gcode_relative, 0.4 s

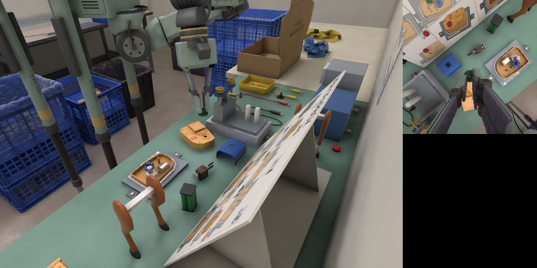R 533 -266 164, 13 -22 -97, -87 -49 -1, 9. Base. Camera 675 -786 461, -22 78 -58, 97 25 -3

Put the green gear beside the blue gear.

G91 G1 X-66.1 Y-49.0 Z-14.2 A-0.3 B-0.3 C-22.8 S7.1
